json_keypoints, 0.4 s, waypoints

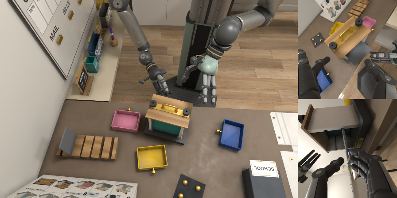R 402 -97 853, 70 70 -9, -9 -4 -100, 15, tips 0 -17 144, 23 15 146, 0 16 147, -23 16 147. L 457 17 1022, 51 -28 -81, -69 -70 -19, 89, tips 0 54 145, 23 -102 130, 0 -53 147, -23 -102 129. Base. Camera 911 9 1661, -47 -19 -86, -32 95 -3
{"right": {"points": [317.3, -181.6, 863.9, 403.4, -96.4, 870.8, 400.2, -97.7, 835.5], "thumb": [0.0, -17.3, 144.4], "index": [23.0, 15.3, 146.1], "middle": [0.0, 15.8, 146.8], "ring": [-23.0, 16.0, 146.6]}, "left": {"points": [396.2, 50.9, 1119.3, 419.5, -20.5, 1011.0, 495.0, 55.3, 1032.1], "thumb": [0.0, 54.2, 145.0], "index": [23.0, -101.7, 130.1], "middle": [0.0, -52.5, 146.9], "ring": [-23.0, -102.3, 129.3]}, "base": [0.0, 0.0, 0.000]}

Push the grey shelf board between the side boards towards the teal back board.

{"right": {"points": [318.1, -148.2, 885.9, 404.5, -63.2, 880.2, 398.6, -67.1, 845.2], "thumb": [0.0, -17.5, 144.4], "index": [23.0, 15.6, 146.0], "middle": [0.0, 16.4, 146.2], "ring": [-23.0, 14.9, 146.6]}, "left": {"points": [396.9, 51.3, 1119.1, 419.8, -20.5, 1010.8, 495.8, 55.8, 1031.9], "thumb": [0.0, 54.6, 144.9], "index": [23.0, -103.5, 128.3], "middle": [0.0, -52.9, 146.9], "ring": [-23.0, -102.8, 128.7]}, "base": [-0.1, -0.1, 0.000]}
